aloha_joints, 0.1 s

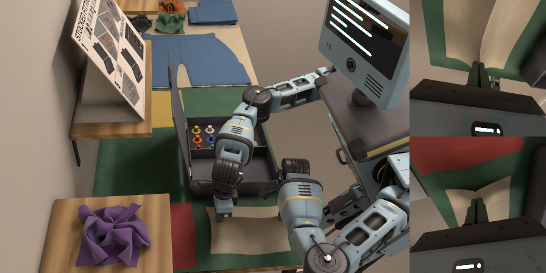R joints 116 -11 -91 58 -95 87 -111, 537 117 64, 4 0 -100, -1 -100 0, 2. L joints 112 38 -90 136 82 -91 97, 338 126 64, 1 0 -100, -1 -100 0, 2. Torso joints 375. Base. Camera 701 902 1126, -10 -73 -67, -99 10 3
[1.948, 0.669, -1.563, 2.377, 1.430, -1.592, 1.691, 0.02, 2.018, -0.192, -1.585, 1.007, -1.659, 1.520, -1.930, 0.02, 0.375, 0.000, 0.000, 0.000]

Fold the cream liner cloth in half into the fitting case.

[2.019, 0.659, -1.530, 2.371, 1.528, -1.607, 1.695, 0.03, 2.062, -0.191, -1.557, 1.002, -1.632, 1.559, -1.939, 0.03, 0.375, 0.000, 0.000, 0.000]
